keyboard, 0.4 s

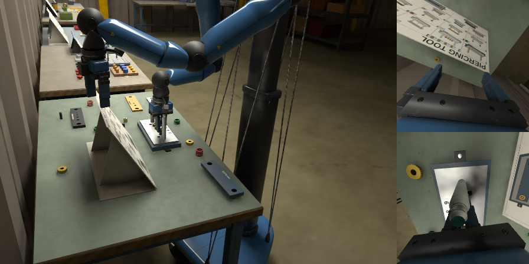R -133 633 1297, 0 100 0, -87 0 -49, 15. L -290 365 941, 0 100 0, 61 0 -79, 94. Base. Camera 691, 2 44 90, 100 -5 0

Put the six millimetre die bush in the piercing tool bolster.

R> a1 f9 s1 x15
